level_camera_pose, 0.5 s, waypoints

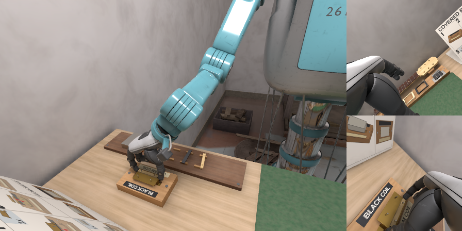R -96 372 370, 0 100 -1, -90 0 43, 44, tips 15 5 125, 14 84 125, 6 45 63. L 295 -4 180, 0 100 0, 45 0 90, 96, tips 15 12 123, 21 -106 124, 4 -106 125. Base. Camera 414, -3 48 87, 100 7 0
R476593342500600499410500543044t500500500i500500500m500500500 L574499295500600500545500590096t500500500i500500500m500500500 B500500500

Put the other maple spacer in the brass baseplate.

R482586344500600499402500520051t500498500i501508500m500499510
